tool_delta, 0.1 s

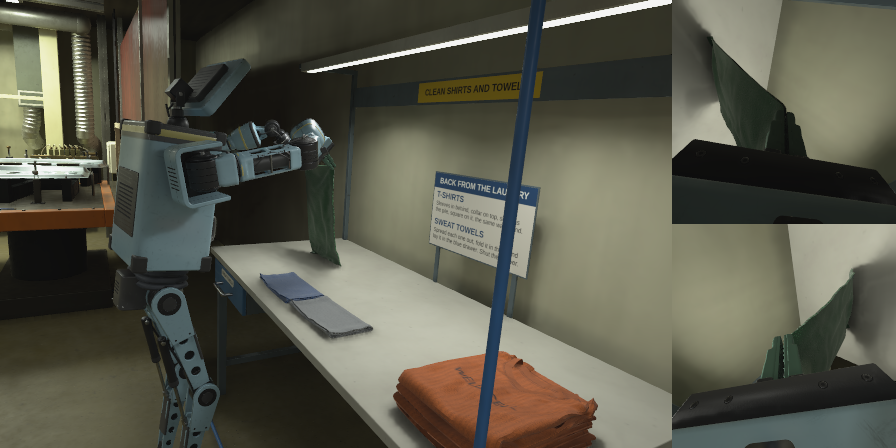R -9 146 1952, 53 67 52, -59 73 -34, 3. L -141 144 2183, 71 67 22, 59 -74 33, 2. Base. Camera 1404, 1 20 98, 100 -6 0

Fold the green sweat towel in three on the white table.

R501535501497500501503 L500464500503500499498 B500500500
